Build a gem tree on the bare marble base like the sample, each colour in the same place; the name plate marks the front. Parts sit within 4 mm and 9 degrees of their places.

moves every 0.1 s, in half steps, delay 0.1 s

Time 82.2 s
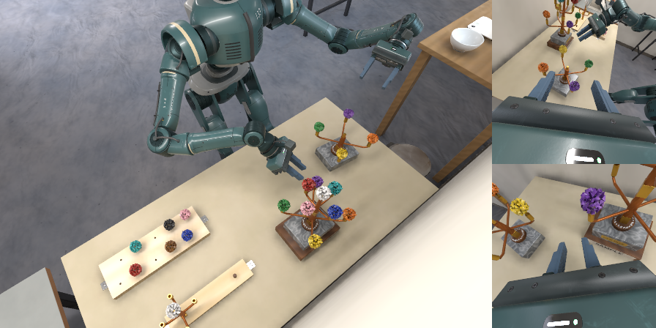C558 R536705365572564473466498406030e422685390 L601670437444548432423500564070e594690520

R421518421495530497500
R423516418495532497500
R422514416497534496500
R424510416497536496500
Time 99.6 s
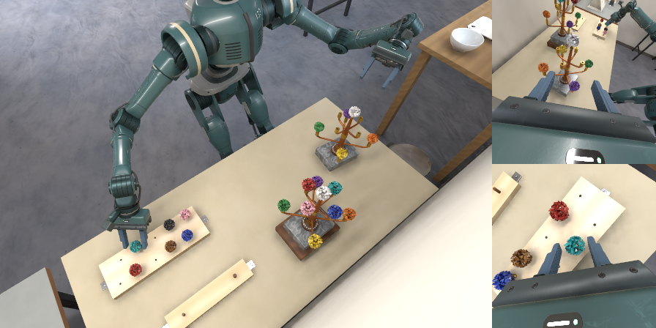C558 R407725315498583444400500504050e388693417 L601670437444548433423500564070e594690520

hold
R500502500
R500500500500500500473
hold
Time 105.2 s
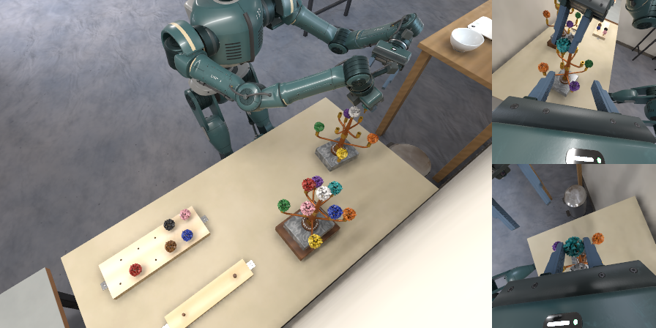C558 R594674414549584526546500411035e501661411 L601670437444548433423500564070e594690520

R500514498
R500506500
hold
hold
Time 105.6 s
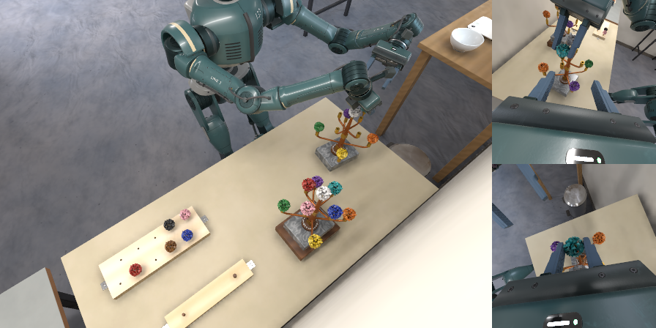C558 R594676414549583526546500411035e500662411 L601670437444548433423500564070e594690520

R498502498
hold
R500502500
hold
hold
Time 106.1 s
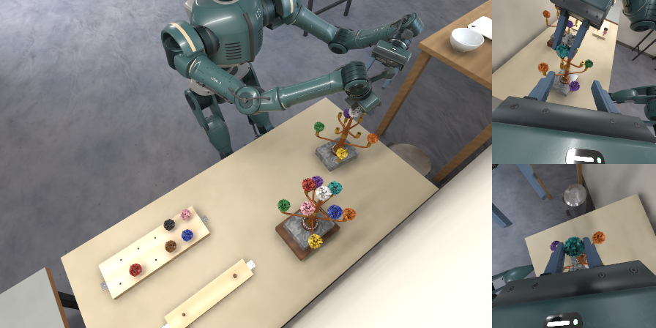C558 R594676413549583526546500411035e500662411 L601670437444548433423500564070e594690520

hold
R500502502
R498506502500500498500
R498510502
R500510500
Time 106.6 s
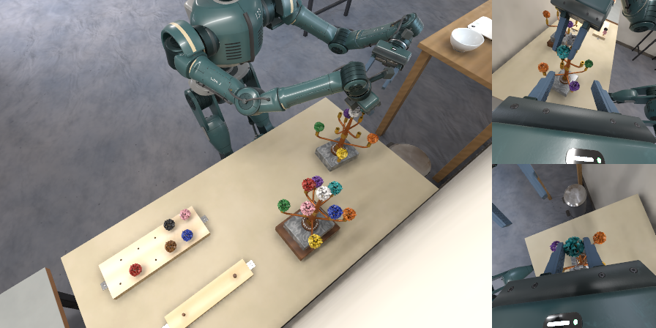C558 R594678414549583525546500411035e499664410 L601670437444548433423500564070e594690520

R502510500
R500512500
R500510500
R500508498
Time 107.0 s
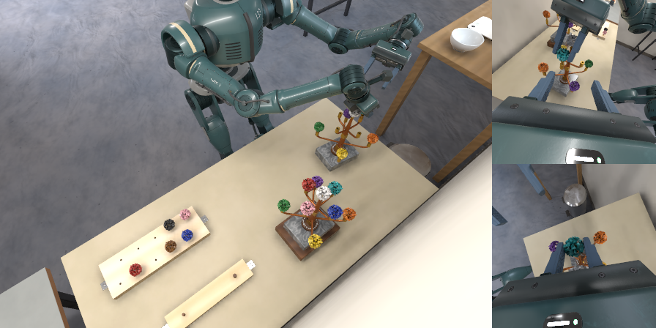C558 R594680414549583525546500411035e499665410 L601670437444548433423500564070e594690520

hold
hold
hold
R498504500
R498508500
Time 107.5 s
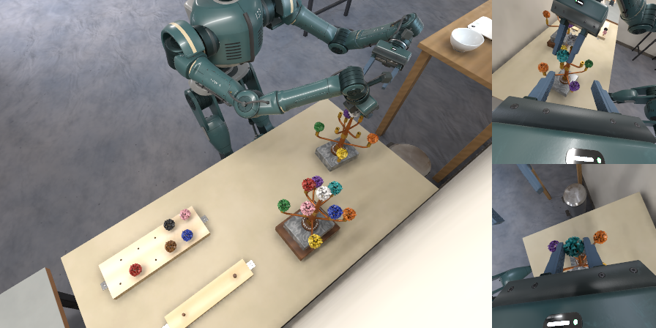C558 R594680414549583525546500411035e499666410 L601670437444548433423500564070e594690520

R500508500
R500504500500500500510
R500502500500500500509
hold
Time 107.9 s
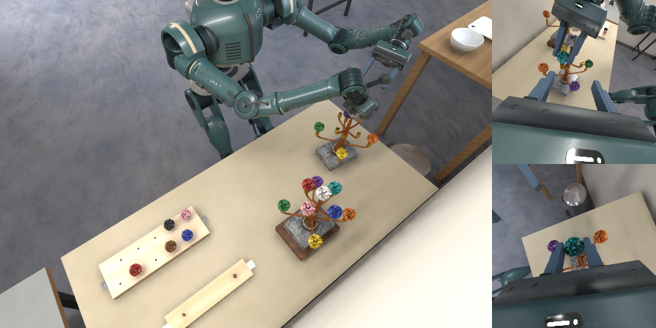C558 R594682414549583525546500411045e499667410 L601670437444548433423500564070e594690520

hold
hold
R496492499
R493482497e498496498
R489466494e502488498
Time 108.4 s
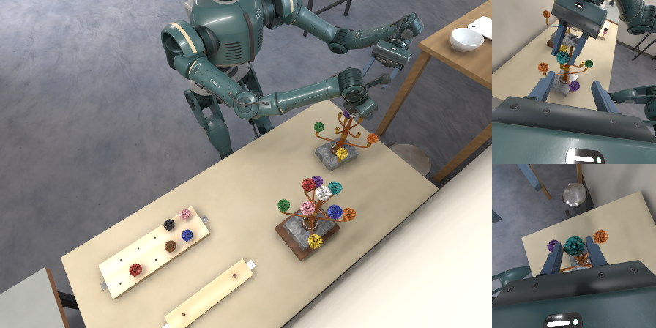C558 R593681414549583525546500411044e498666410 L601670437444548433423500564070e594690520

R482456491
R469448483500504500500
R451448474500508500500
R431462464500516498500
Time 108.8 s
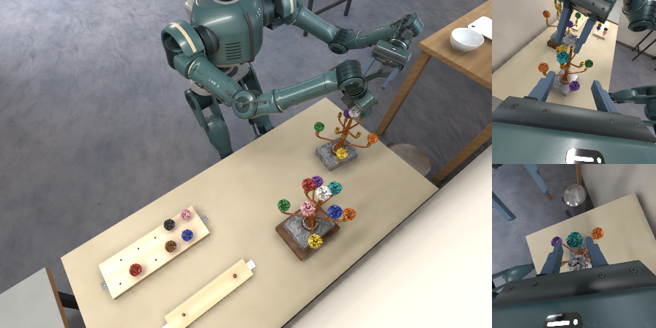C558 R588671411550583524544500410044e495664406 L602670437444548433423500564070e594690520

R413480458499520496506
R405500456499524496500e429554454
R405510456499526496500e424558463
R407520456499526496500e416552464
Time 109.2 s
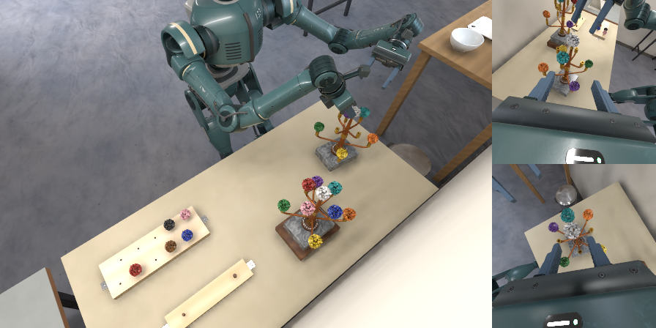C558 R569668402556582515529498404050e480674396 L601670437444548433423500564070e594690520

R406524454499526496500e402538461
R407530456499526496500e396532466
R407532456499526496500e397536478
R407532458499526496500e401538489
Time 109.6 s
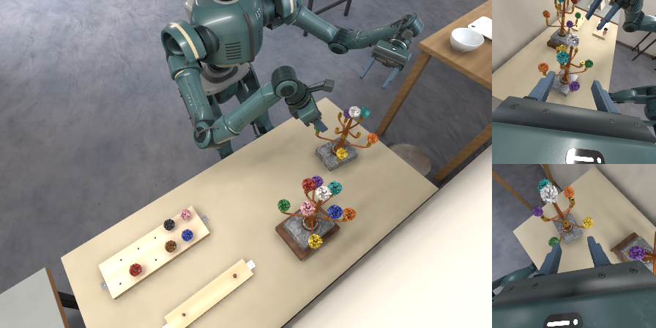C558 R548673393561579503510496401050e458682389 L601670437444548433423500564070e594690520

R407532456499528496500e400532495
R407532456499528496500e399532504
R407532456499526496500
R407530458499526496500
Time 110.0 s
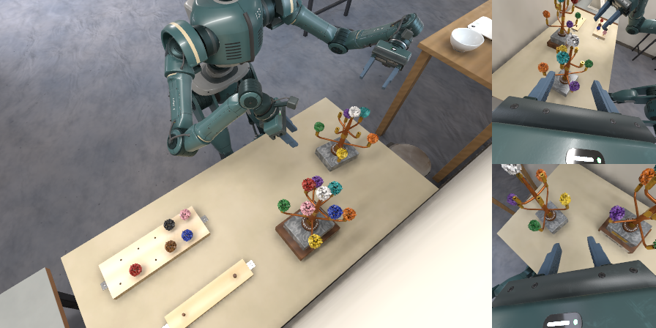C558 R528679384563577489489495401050e436689390 L601670437444548433423500564070e594690520

R407530458499526496500
R407530456499526496500
R405532456499528496500
R405530456499528496500e393496547
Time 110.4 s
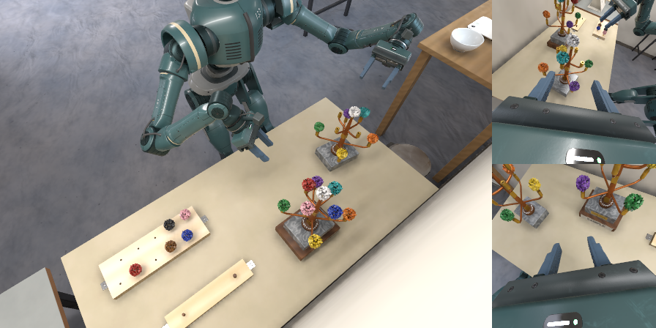C558 R508686375562575477470495405050e411690397 L601670437444548433423500564070e594690520

R407530456499526496500e404498554
R407532456499526496500e417506561
R405532456499528496500e437524568
R403532456499528496500
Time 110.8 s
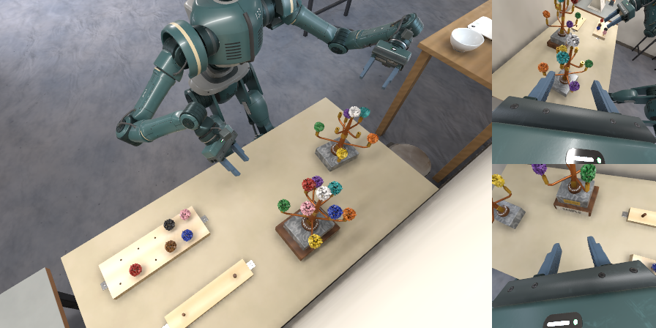C558 R487692366559572464452496412050e393692410 L601670437444548433423500564070e594690520

R403534456499528496500
R403536456499528496500
R403536456499528496500
R405538456500528498500
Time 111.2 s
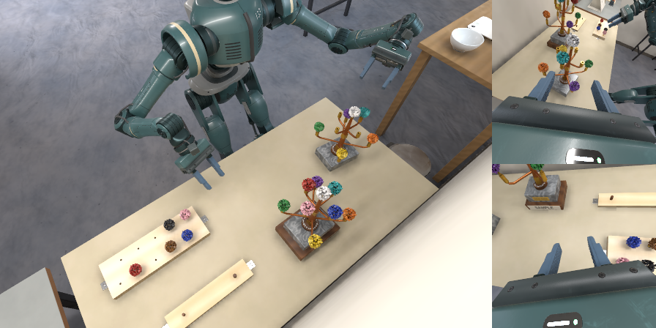C558 R467699357554569452435497424050e388701426 L601670437444548433423500564070e594690520

R407542456499526496500
R411548457499526496500
R422552461499524496500
R453548474500514498500
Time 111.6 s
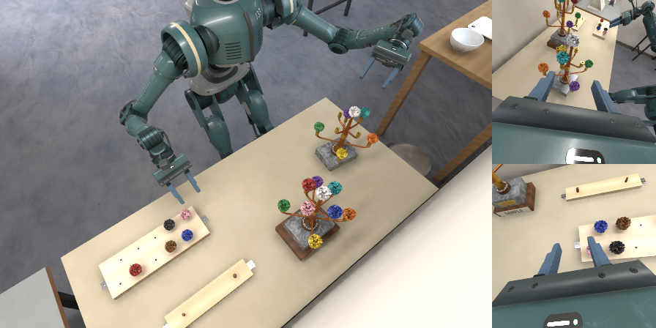C558 R447707348545568442422499438050e388707437 L601670437444548433423500564070e594690520

R481542485500506500500
R497526492
R502510498
hold
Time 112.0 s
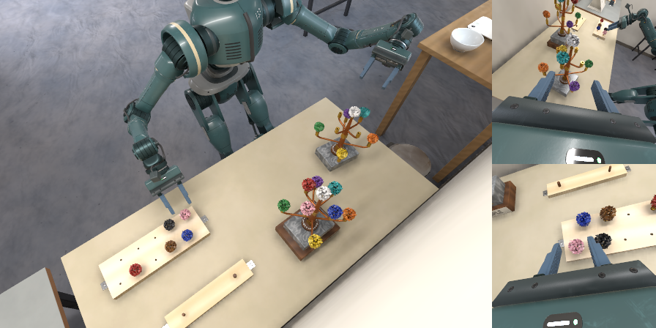C558 R443715344543567440419500441050e389709439 L601670437444548433423500564070e594690520

hold
R500500500
hold
R500504500
R504516497
R505528493502502500500
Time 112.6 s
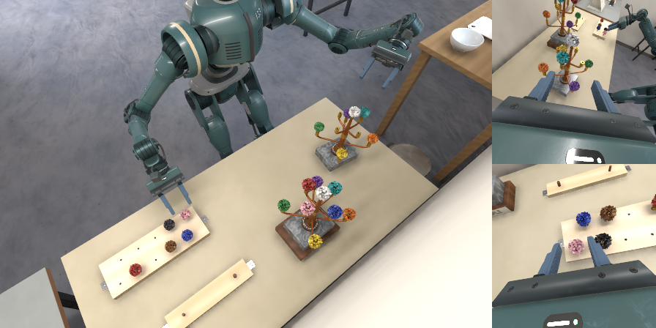C558 R443715344543567440419500442050e389709439 L601670437444548433423500564070e594690520

R506534491
R507534493500500500500
R505532493
R503526493
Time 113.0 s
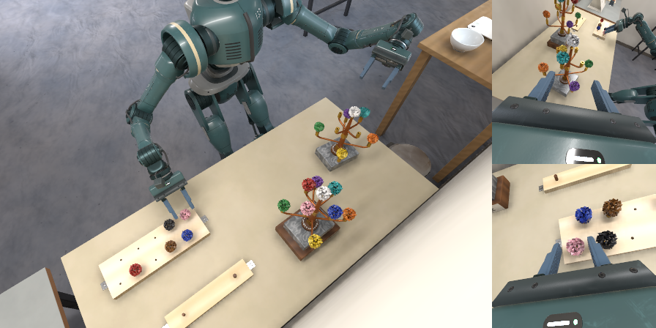C558 R444722343543567440419500442050e391711440 L601670437444548433423500564070e594690520

R503516495
hold
hold
R500500500500500500473
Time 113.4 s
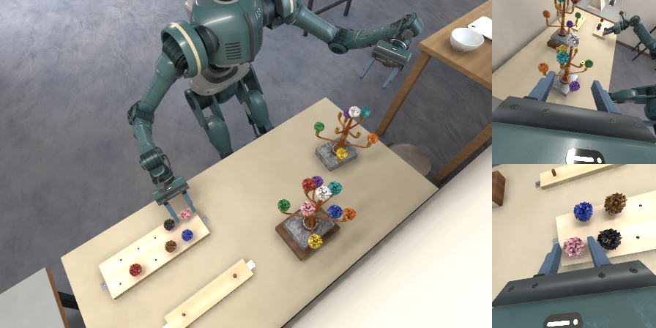C558 R445725342543567440419500442050e391711440 L601670437444548433423500564070e594690520

hold
hold
hold
hold
